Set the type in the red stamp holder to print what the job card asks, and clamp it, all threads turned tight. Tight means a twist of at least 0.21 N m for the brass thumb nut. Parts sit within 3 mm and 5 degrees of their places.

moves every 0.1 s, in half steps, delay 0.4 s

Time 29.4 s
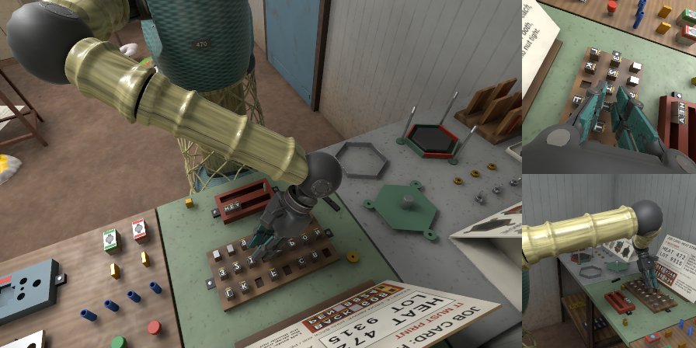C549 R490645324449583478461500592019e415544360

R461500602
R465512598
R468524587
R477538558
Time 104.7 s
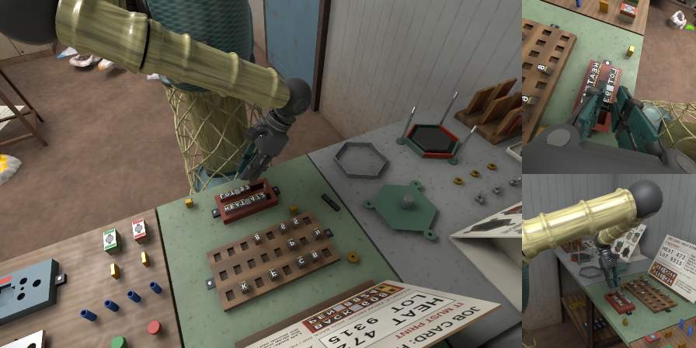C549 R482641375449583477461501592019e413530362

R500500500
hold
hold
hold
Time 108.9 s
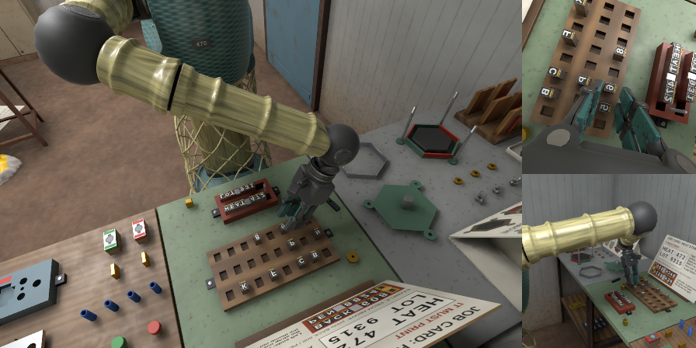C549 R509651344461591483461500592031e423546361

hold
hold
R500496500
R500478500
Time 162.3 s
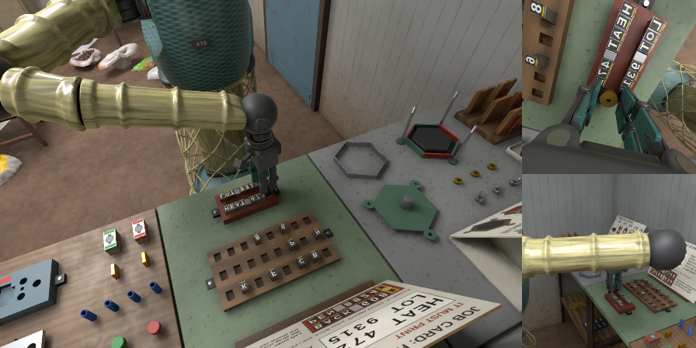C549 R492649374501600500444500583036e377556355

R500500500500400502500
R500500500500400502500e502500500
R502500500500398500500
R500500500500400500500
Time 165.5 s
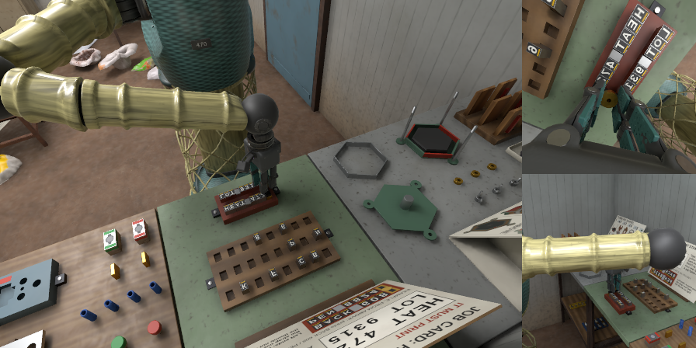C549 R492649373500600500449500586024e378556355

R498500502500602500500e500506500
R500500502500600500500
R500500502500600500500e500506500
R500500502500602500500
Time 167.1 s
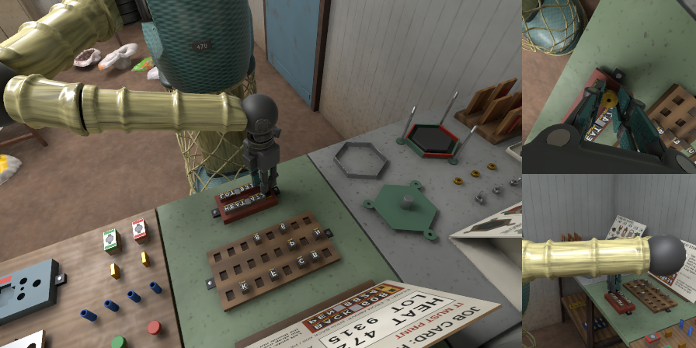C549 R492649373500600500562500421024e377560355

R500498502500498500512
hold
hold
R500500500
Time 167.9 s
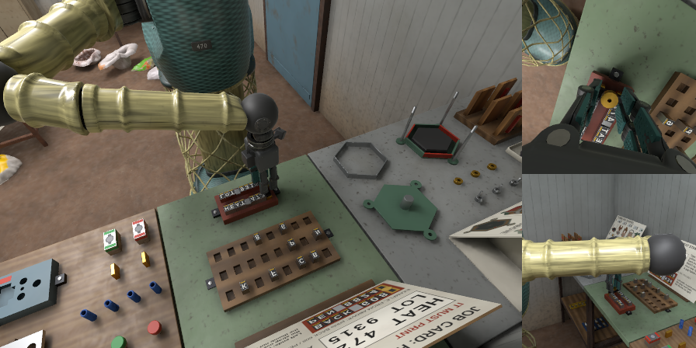C549 R492649374500600500551500414036e377560355

R500500500500406500500e500500500
R500500500500400500500
R500500500500398500500
R500498500500398500500e498496500
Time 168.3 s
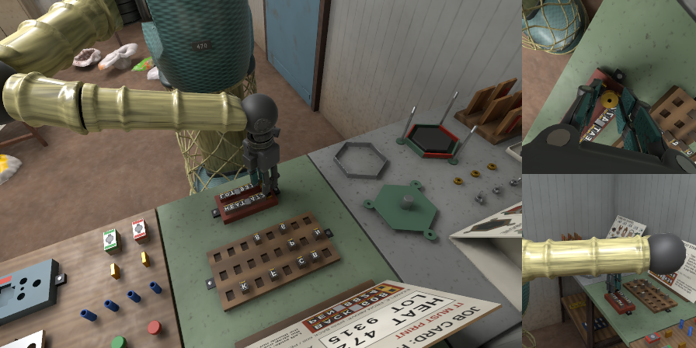C549 R491649374500600500574500432036e377559355

R500498502500398500500
R500500500500400500500e500502500
R502500500500400500500
R500502500500400500500
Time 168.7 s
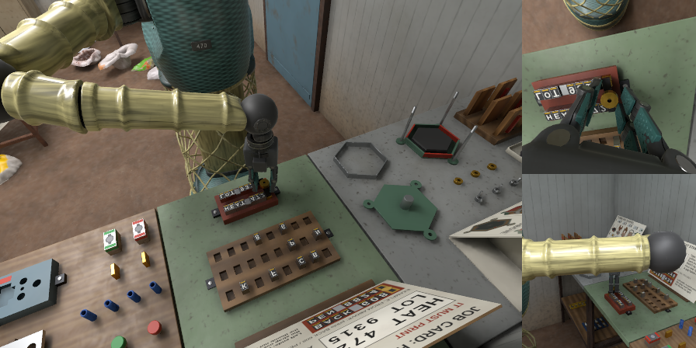C549 R491649373500600500600500502036e377558355

R500500500500400500500e498498500
R500500502500398500500
R500500502500400500500e500500500
R500498500500400500500
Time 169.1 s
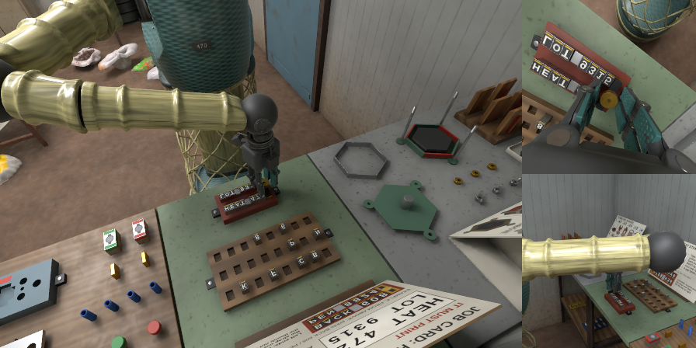C549 R492649373500600500570500571036e377558355

R500500500500400500500e500500500
R502500500500400500500
R500500500500398500500e500502500
R500500500500398500500
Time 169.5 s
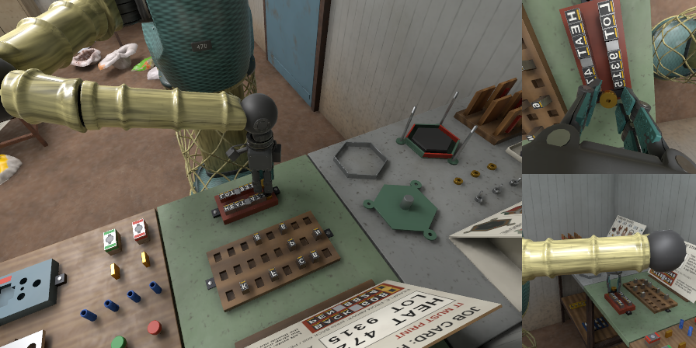C549 R491649374501600500500500600036e377557355

R500500500500398500500
R500500500498400500500e500500500
R502500502498400500500
R500500502500400502500
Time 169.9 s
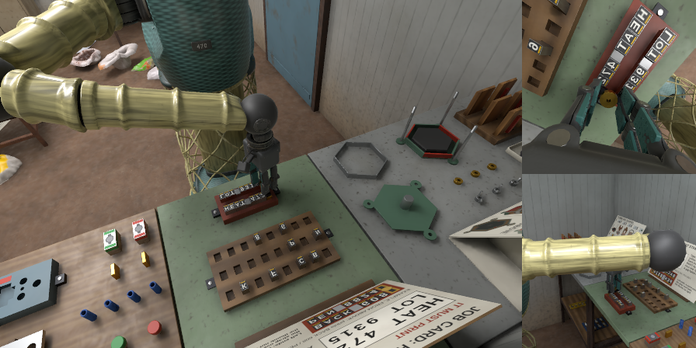C549 R491649373501600500430501572036e377557355

R500498500500400502500e502500500
R502498500500398500500
R500500500500398500500
R500500500500400500500e498498500
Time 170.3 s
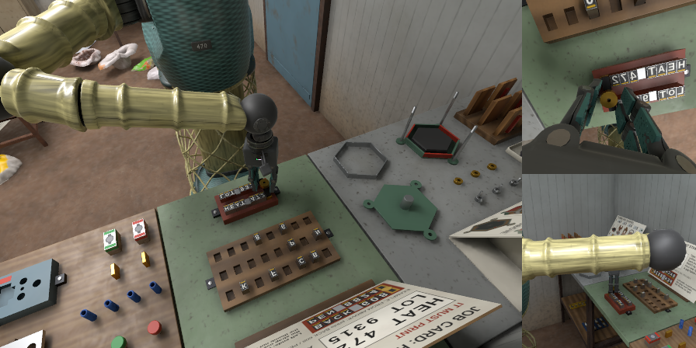C549 R492649374501600499400501503036e378557355

R500498500500398500500
R500500500500400502500e502500500
R500500500500418502500
R502500502500438500475
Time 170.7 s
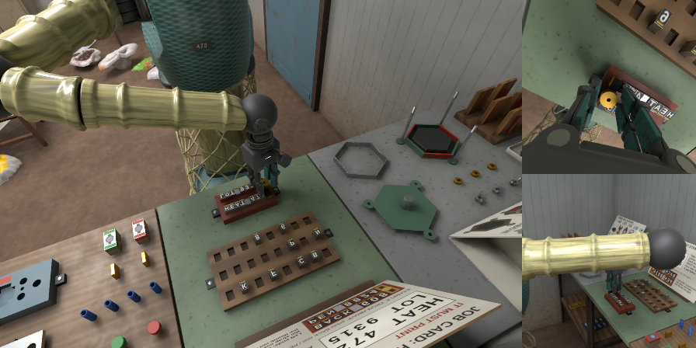C549 R491649373501600499426500432036e378556355

R502498502500464500500
hold
hold
R500498502500504500500
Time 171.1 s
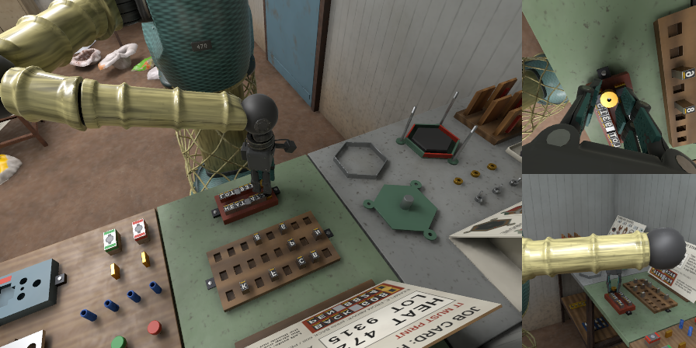C549 R491649373500600500485500401036e378556355

R500498502500522500500
R500498502500546500500e494506499
R500498502500570500500
R500498502500590500500
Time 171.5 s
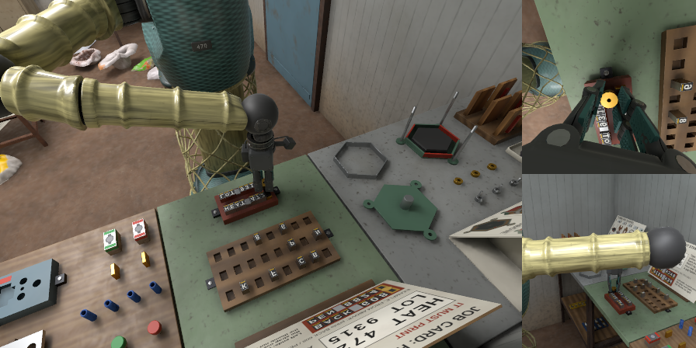C549 R492649373500600500496500400025e378556355

R500498502500600500500
R500498502500602498500e494502501
R500498502500600498500
R500498500500600500500e500506500
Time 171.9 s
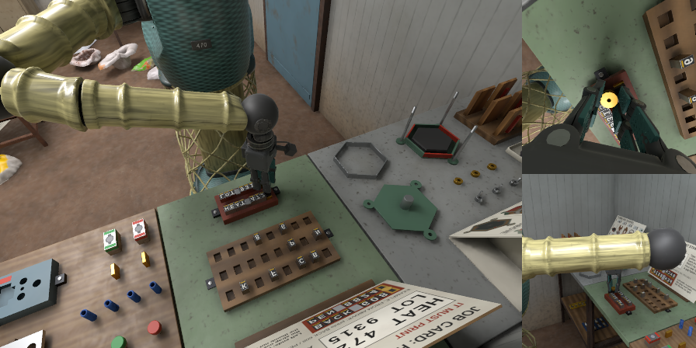C549 R492649373500600500456500410025e378556355

R500498500500600500500
R500498500500602500500
R500498500500602500500e500504500
R500498500500600500500
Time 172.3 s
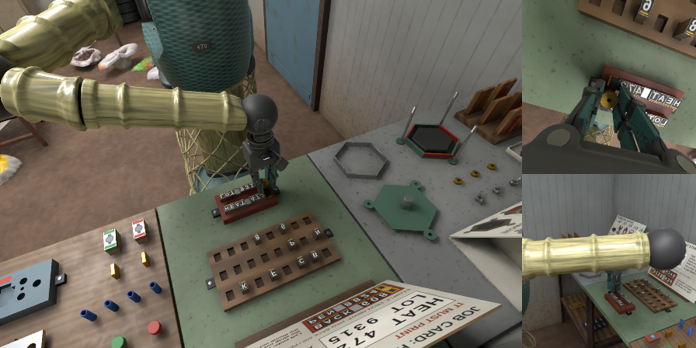C549 R492649373500600500406500466025e378556355

R500498500500600500500
R500498500500602500500e500504500
R498498500500602500500
R498498500498602500500
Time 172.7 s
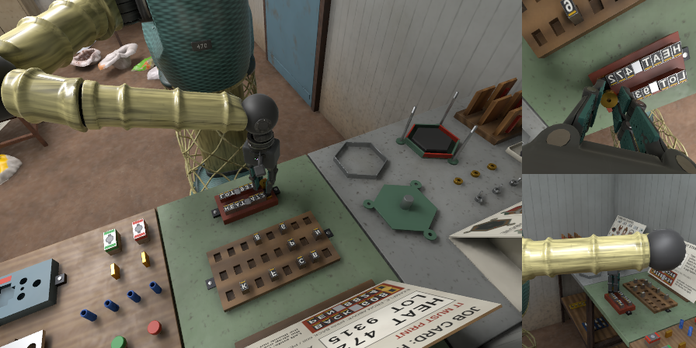C549 R492649373500600500409500542025e378557355

R498498502498602500500e500504500
R498498502498600500500
R498498502498600500500
R498498502498600500500
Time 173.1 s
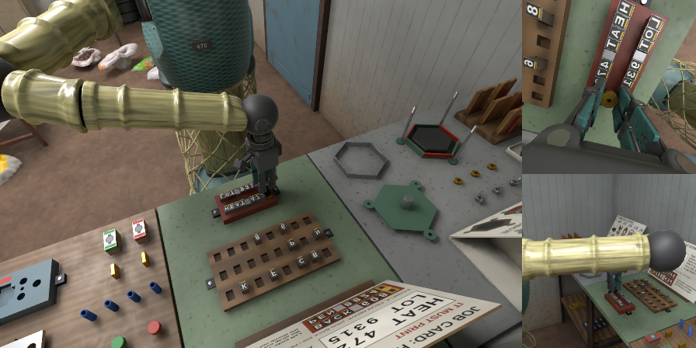C549 R492649373500600500464500593025e378558355

R498498502498602500500
R498498502498602500500e500504500
R498498502500600500500
R498498502500600500500
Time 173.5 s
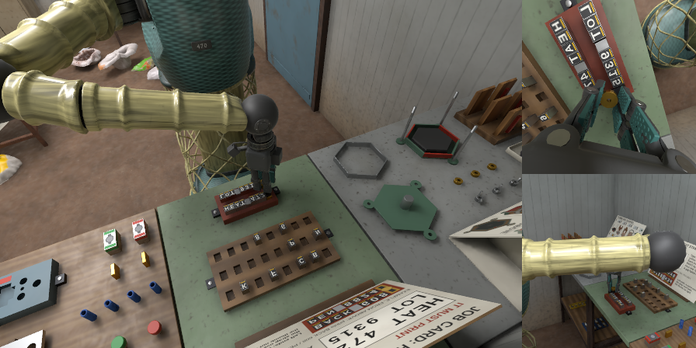C549 R492649373500600500539500592025e378558355

R498498502500600500500e498500500
R498498502500600500500
R498498502500600500500e500506500
R500498502500602500500
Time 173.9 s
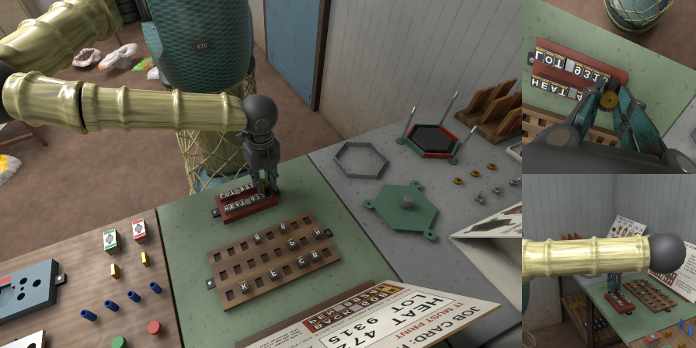C549 R492649373501600500592500538025e377559355

R500498502500602500500
R500498502500588500500e500504500
R500498502500570500500
R500498502500544500500
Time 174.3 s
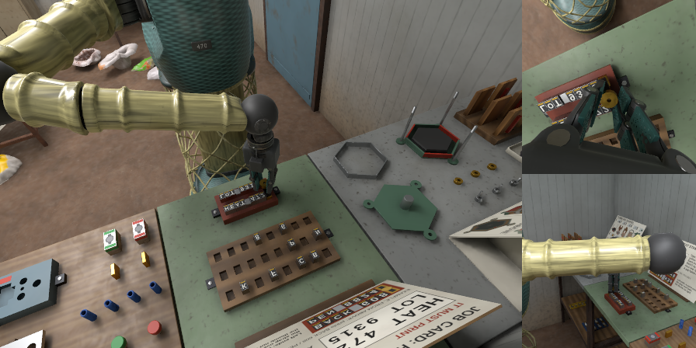C549 R492649373500600500593499463025e377559355

R500498502500518500500
hold
hold
R500498502500498500511
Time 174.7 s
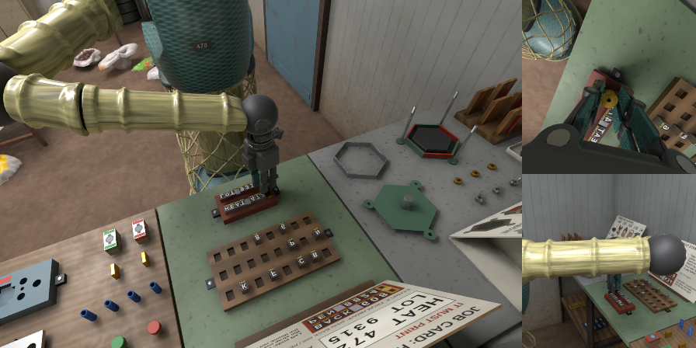C549 R492649373500600500555500417025e377560355

hold
hold
hold
R500500500500496500500
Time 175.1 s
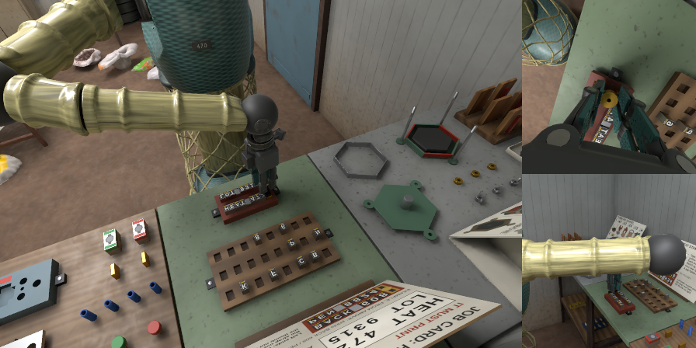C549 R492649373500600500552500414026e377560355

R500500500500476500500
R500500500500450500500
R500500500500424500500e498502500
R500500500500406500500
R500500500500402500500
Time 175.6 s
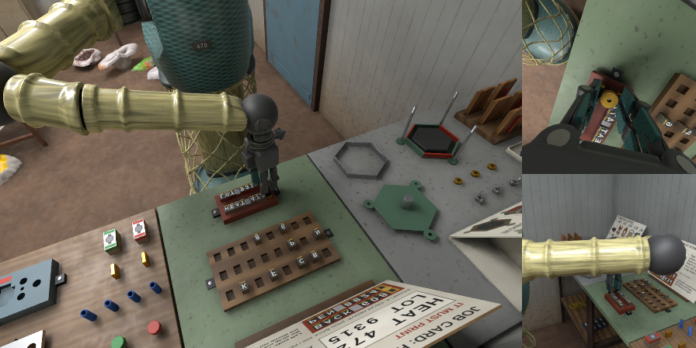C549 R492649374500600500553500415036e377560355

R500498500500400500500e500496500
R500500502500398500500
R500500500500398500500e500500500
R500500500500400500500
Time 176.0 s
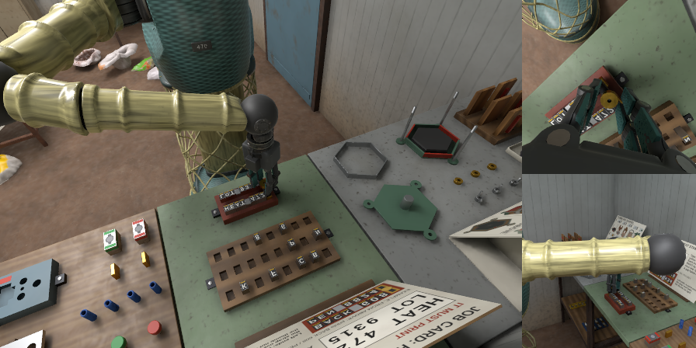C549 R491650373500600500589500454036e377559355

R500500500500400500500
R500498502500400500500e500500500
R500500502500398500500
R500502500500400500500
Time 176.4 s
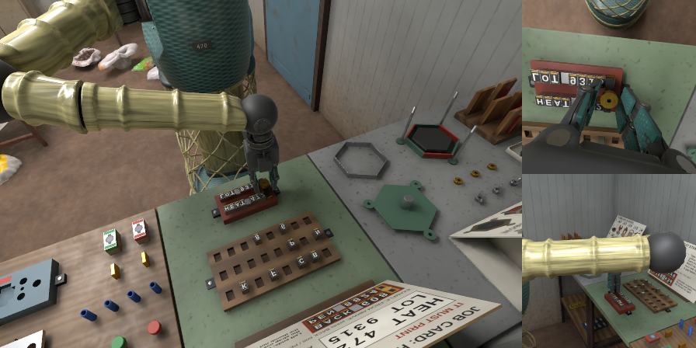C549 R491649373501600500595500530036e377559355

R502500500500400500500e500496500
R502498500500398500500
R500500500500398500500e500500500
R500500500500400500500
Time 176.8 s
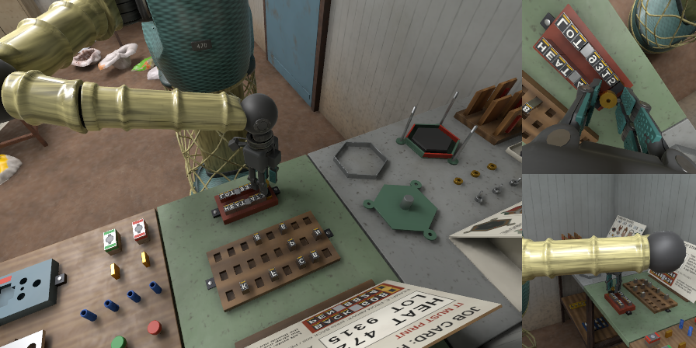C549 R491649374501600500548500588036e377558355

R500500500500400500500e500500500
R500500502498400500500
R500500502498398500500e500502500
R500498500500400502500
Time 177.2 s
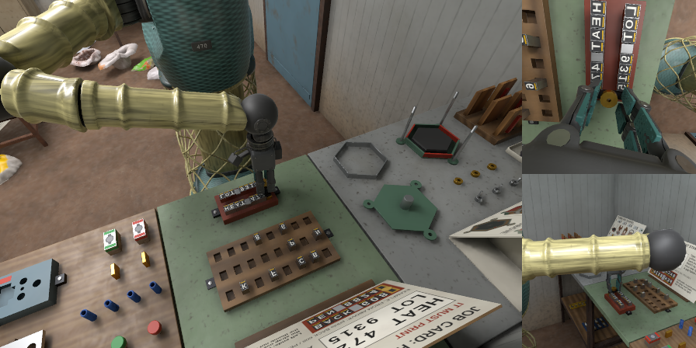C549 R492649373501600500473500596036e377557355

R500500500500400502500
R502500500500400500500e500500500
R502498500500400500500
R500498500500400500500
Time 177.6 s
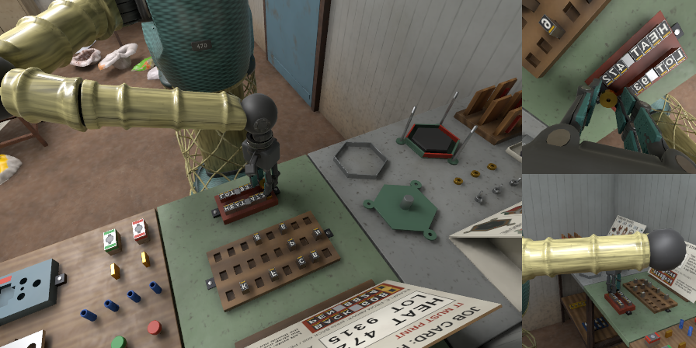C549 R491649374501600499413501550036e378557355

R500500502500398500500e500502500
R500500500500398502500
R500500500500400502500
R500500500500400500500e498498500
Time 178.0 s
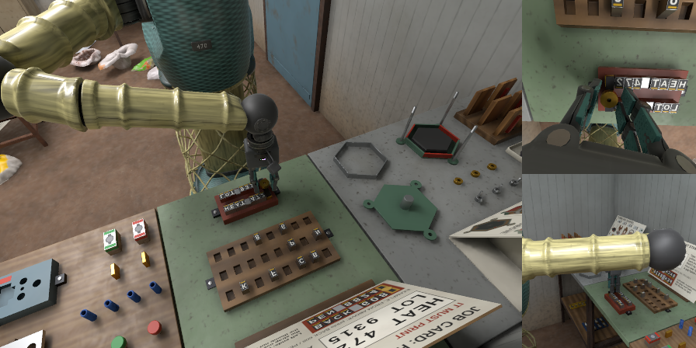C549 R492649373501600499403500476036e378556355

R500498500500414500500
R500498500500436500475
R502500500500462500500
hold
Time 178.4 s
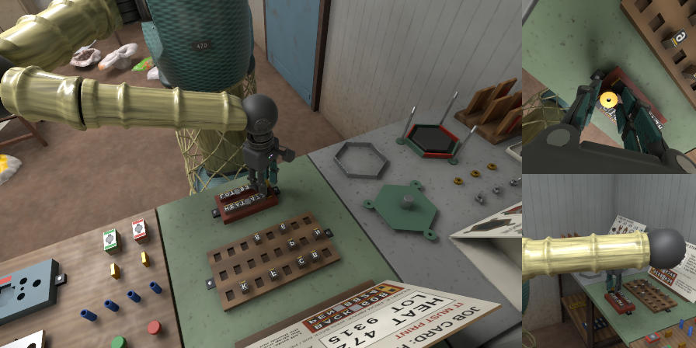C549 R491649373500600500447500415036e378556355

hold
R500500502500502500500
R500500502500520500500e500504500
R500500502500542500500
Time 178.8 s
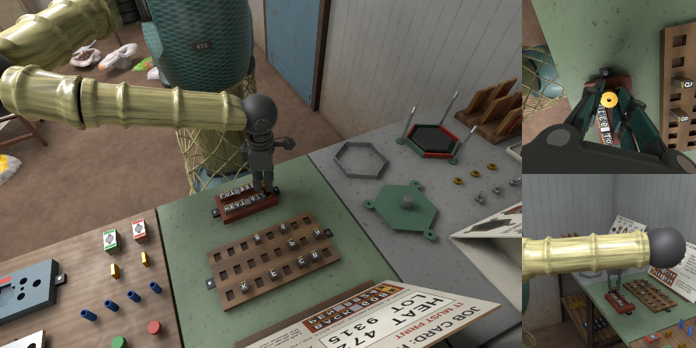C549 R492649373501600500495500400024e378555355

R500500502500568500500e500504500
R500500502500588500500
R500500502500596500500e500504500
R500500502500600500500
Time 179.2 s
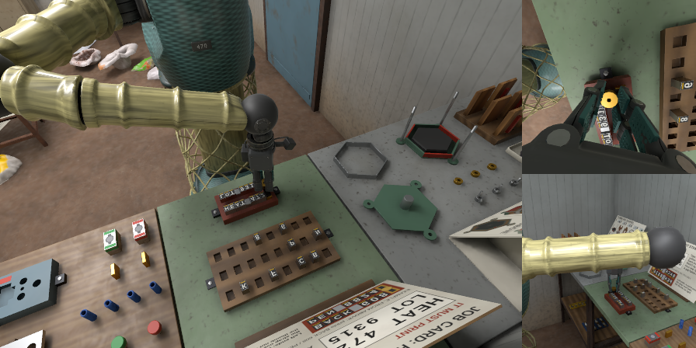C549 R492649373500600500490500401023e378556355

R500500502500600500500
R500500502500598500500e496504498
R500500502500598500500
R500500502500600500500
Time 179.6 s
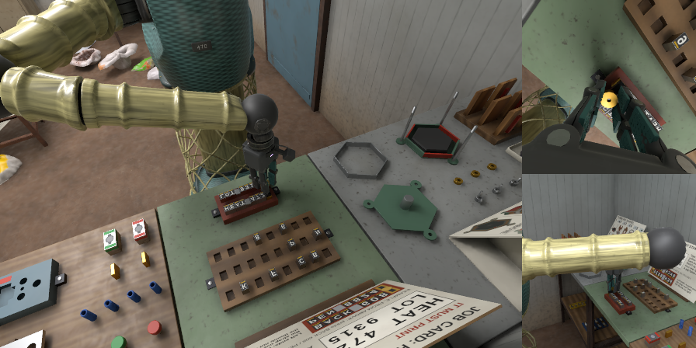C549 R492649373500600500434500424023e378556355

R500500502500598500500e498504500
R500500502500598500500
R500500502500598500500
R500500502500600500500e500502500
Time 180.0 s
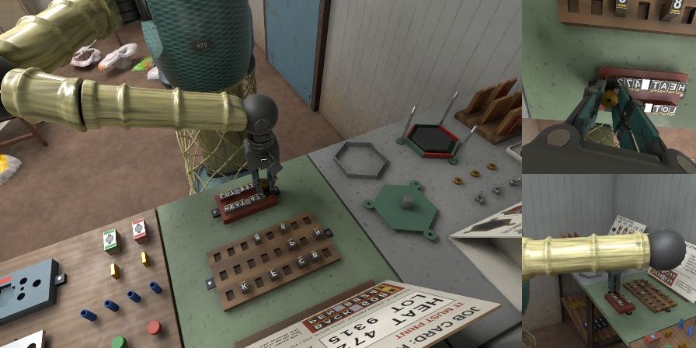C549 R492649373500600500400500490023e378556355

R500500502500598500500
R500500502498598500500e500504500
R500500502498600500500
R498500502500598500500
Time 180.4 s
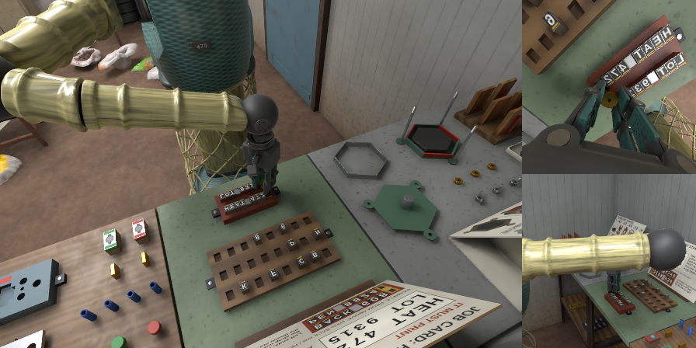C549 R492649373500600500421500561023e378556355

R498500502500598498500e498506500
R498500502500598498500
R500500502500598500500
R500500502500594500500e502506500
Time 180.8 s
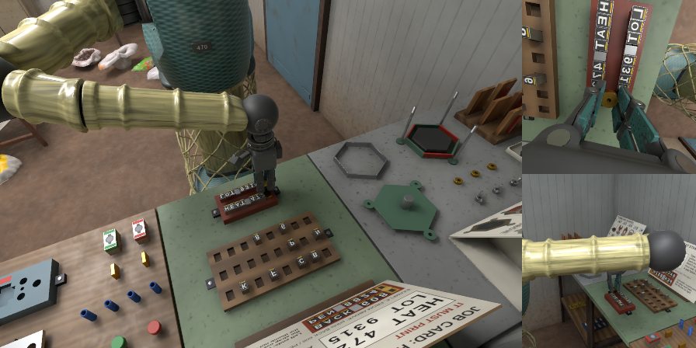C549 R492649373500600500485500599023e378557355

R500500502500584500500
R500500502500576500500
R498500502500568500500
R500500502500558500500e500506500
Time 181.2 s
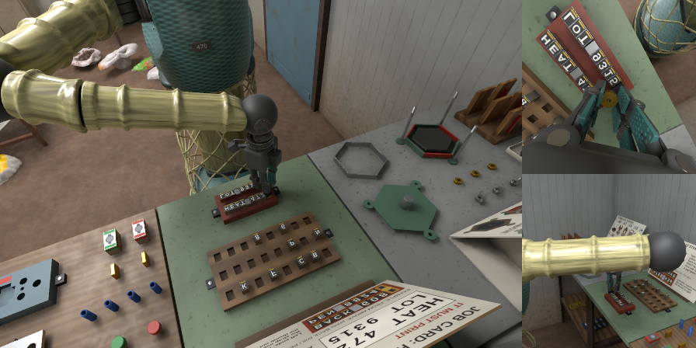C549 R492649373501600500556500583023e378557355

R500500502500548500500
R500500502500538500500
R500500502500530500500
R500500502500516500500
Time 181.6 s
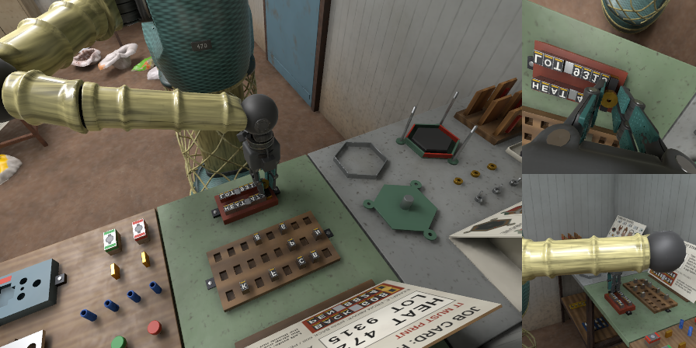C549 R492649373500600500593500537023e378558355

hold
R500500502500500500500
hold
hold
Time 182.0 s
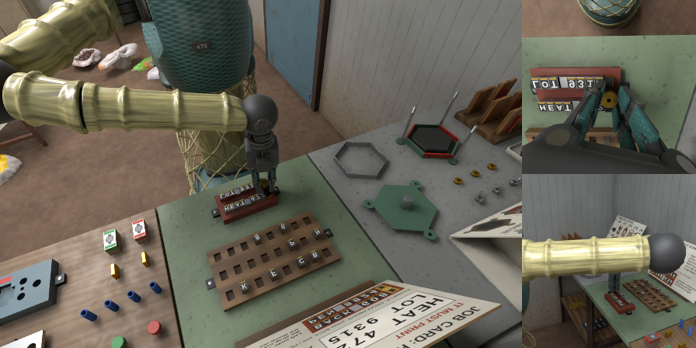C549 R492649373500600500600500507023e377559355

R500500502500512500500
R500500502500526500500
R500500502500532500500
R500500502500530500500e498506500
R500500502500516500500
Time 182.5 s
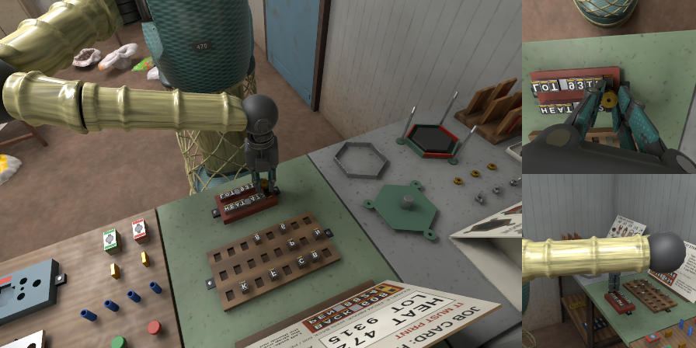C549 R492649373500600500600500505023e377558355

R500500502500504500500
hold
hold
R500500502500514500500
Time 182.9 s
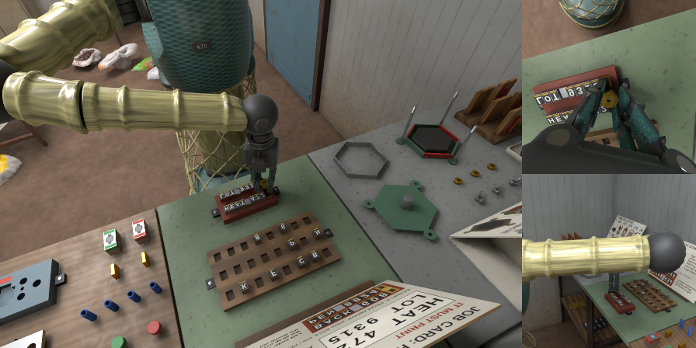C549 R492650373500600500599500483023e377559355

R500500502500526500500
R500500502500530500500
R500500502500530500500
R500500502500518500500
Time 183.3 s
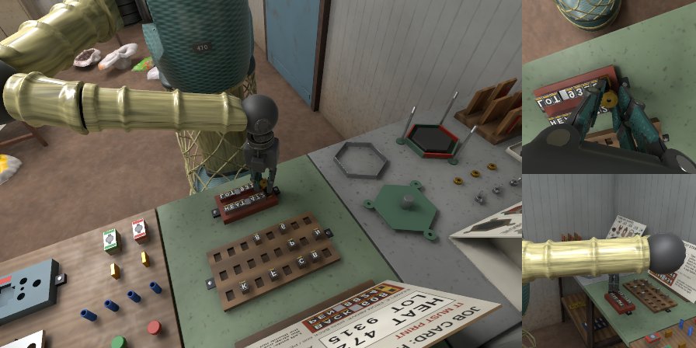C549 R492650373500600500598500479023e377559355

hold
hold
R500500502500514500500
R500500502500528500500
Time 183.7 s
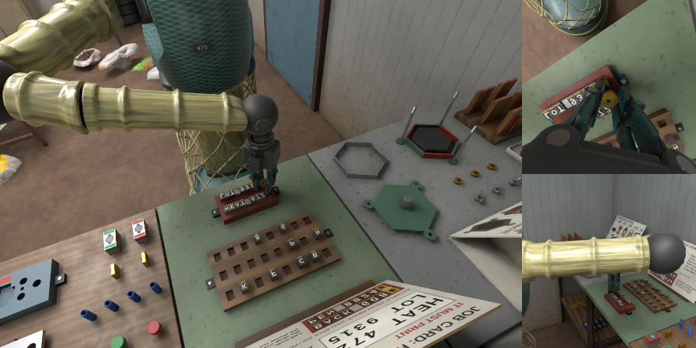C549 R492650373500600500591500458023e377559355

R500500502500530500500
R500500502500528500500e498504500
R500500502500518500500
hold
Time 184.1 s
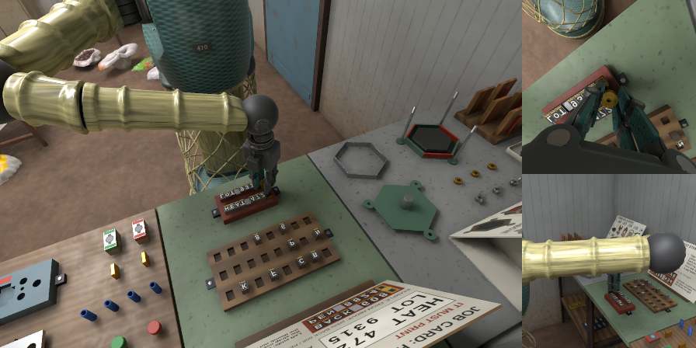C549 R492650373500600500587500451023e377559355

hold
R500500502500514500500
R500500502500528500500
R500500502500532500500
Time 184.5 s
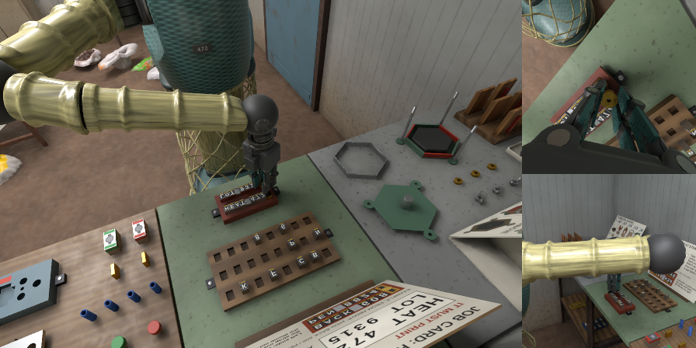C549 R492650373500600500578500437023e377559355

R500500502500528500500
R500500502500518500500
Re494510499
hold
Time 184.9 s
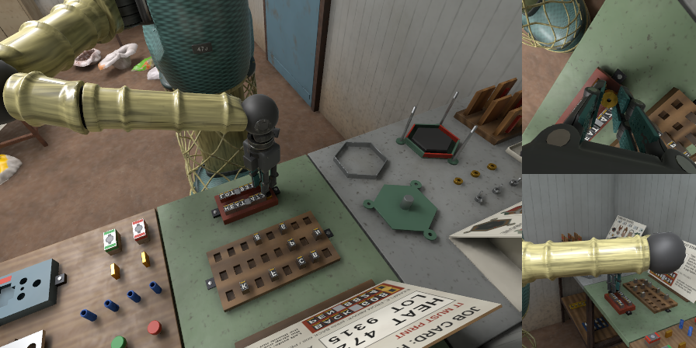C549 R492650373500600500568500427023e377559355

hold
hold
R500500502500500500513
hold
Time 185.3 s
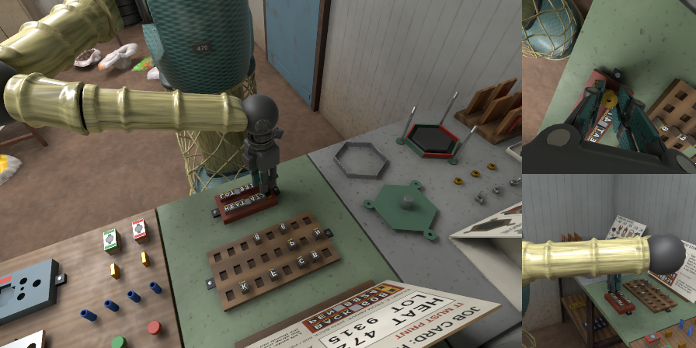C549 R492650373500600500560500420023e377560355

hold
hold
R500498500500496498500
R500498500500476500500
R500500500500454500500
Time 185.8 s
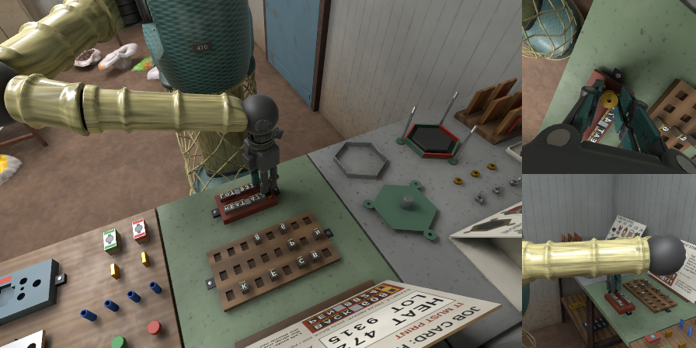C549 R492650374500600500560500420036e377560355

R500500500500434500500
R500500500500420500500
R500500500500416500500e500500500
R500500500500416500500
